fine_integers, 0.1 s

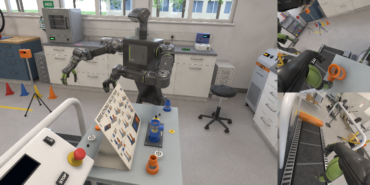R 454 -365 180, 1 3 -100, 99 -15 1, 64, tips 15 7 124, 24 86 126, 6 86 125, -10 41 66, -22 39 59. L 342 -82 123, 0 1 -100, 20 98 1, 68, tips 15 -5 125, 24 -88 126, 6 -88 125, -9 -40 66, -22 -40 59. Base. Camera 1289 674 692, -79 -44 -43, -50 87 3
45443,-36500,17987,-23725,-20365,-481,6377,1494,716,12430,2395,8591,12558,592,8595,12525,-1023,4056,6558,-2170,3947,5912,34154,-8216,12290,-3174,-31205,-207,6795,1514,-504,12463,2377,-8768,12584,618,-8830,12512,-950,-4047,6604,-2161,-3954,5898,0,0,0

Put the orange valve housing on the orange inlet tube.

45445,-36425,18034,-23726,-20374,-480,6365,1500,716,12431,2392,8609,12558,589,8612,12527,-1026,4065,6523,-2146,3948,5913,34290,-8548,12241,-3066,-31255,-147,6799,1519,-488,12462,2375,-8736,12583,613,-8869,12509,-952,-4047,6610,-2150,-3954,5907,10,-15,-1
